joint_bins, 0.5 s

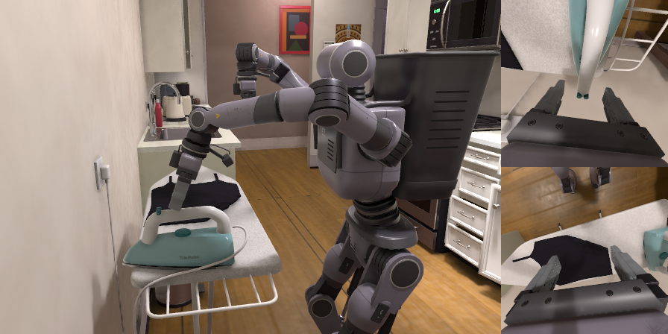R joints 133 16 -100 82 -50 98 -114, 399 -62 1197, 0 0 -100, 0 100 0, 94. L joints -56 145 47 76 111 -60 32, 604 300 1047, 37 1 -93, -2 100 1, 72. Torso joints 376. Camera 497 1227 1364, -8 -97 -25, -100 8 -1

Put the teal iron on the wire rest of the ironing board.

128 128 128 127 128 128 128 255 121 129 126 127 125 135 131 195 128
